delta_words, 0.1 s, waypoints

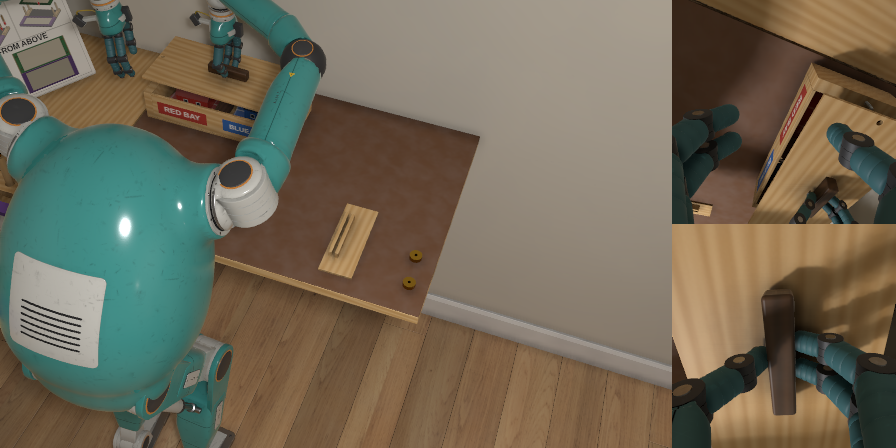R -209 1204 1530, 1 100 0, 33 -1 94, 14, tips 0 -18 145, 12 13 146, -12 13 146. L -419 1135 1459, 17 98 0, 2 0 100, 65, tips 0 41 146, 12 -41 147, -12 -40 147. Base. Camera 1349, 3 75 66, 100 -4 0

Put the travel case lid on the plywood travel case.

R left 4 down 10 away 2 tipleft 1 close 14t500527486i500479490m500477489 L up 1 open 1t500500500i500500500m500499500 B500500500
